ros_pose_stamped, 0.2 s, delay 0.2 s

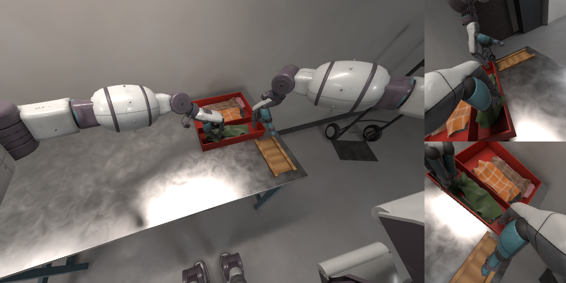R 569 -375 105, -50 -5 -86, 84 18 -50, 83, tips 21 -14 152, 22 126 154, 9 54 93. L 594 -148 93, -15 -13 -98, -11 99 -12, 0, tips 21 -49 152, 25 -68 154, 9 -56 79. Base. Head -14 54. Camera 164 -18 672, 56 -14 -81, -25 -97 0
right_pose: {position: {x: 0.5689, y: -0.3747, z: 0.1052}, orientation: {x: -0.611, y: -0.747, z: 0.186, w: 0.184}}
right_gripper: {position: 0.0832}
right_thumb: {thumb_x: 0.0211, thumb_y: -0.0135, thumb_z: 0.1519}
right_index: {index_x: 0.0215, index_y: 0.1258, index_z: 0.1539}
right_middle: {middle_x: 0.0088, middle_y: 0.0543, middle_z: 0.0929}
left_pose: {position: {x: 0.5944, y: -0.1481, z: 0.0932}, orientation: {x: 0.051, y: -0.994, z: 0.063, w: 0.077}}
left_gripper: {position: 0.0000}
left_thumb: {thumb_x: 0.0210, thumb_y: -0.0487, thumb_z: 0.1518}
left_index: {index_x: 0.0253, index_y: -0.0676, index_z: 0.1535}
left_middle: {middle_x: 0.0088, middle_y: -0.0558, middle_z: 0.0786}
base: {forward: 0.0000, left: 0.0000, turn_left: 0.000}
head: {pan: -0.250, tilt: 0.951}

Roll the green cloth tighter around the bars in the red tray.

right_pose: {position: {x: 0.5689, y: -0.3745, z: 0.1050}, orientation: {x: -0.611, y: -0.747, z: 0.186, w: 0.184}}
right_gripper: {position: 0.0831}
right_thumb: {thumb_x: 0.0212, thumb_y: -0.0136, thumb_z: 0.1521}
right_index: {index_x: 0.0211, index_y: 0.1293, index_z: 0.1527}
right_middle: {middle_x: 0.0088, middle_y: 0.0543, middle_z: 0.0928}
left_pose: {position: {x: 0.5916, y: -0.1492, z: 0.1031}, orientation: {x: 0.065, y: -0.992, z: 0.085, w: 0.062}}
left_thumb: {thumb_x: 0.0251, thumb_y: -0.0763, thumb_z: 0.1399}
left_index: {index_x: 0.0299, index_y: -0.0411, index_z: 0.1409}
left_middle: {middle_x: 0.0088, middle_y: -0.0552, middle_z: 0.0790}
base: {forward: 0.0001, left: 0.0001, turn_left: 0.000}
head: {pan: -0.248, tilt: 0.951}
